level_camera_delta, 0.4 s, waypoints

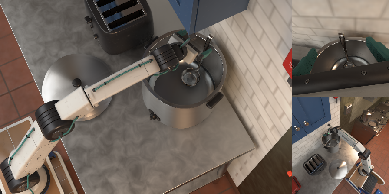R 155 1642 832, 55 60 57, 72 -1 -69, 110. Camera 2069, -2 94 35, 100 2 0

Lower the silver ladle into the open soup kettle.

done
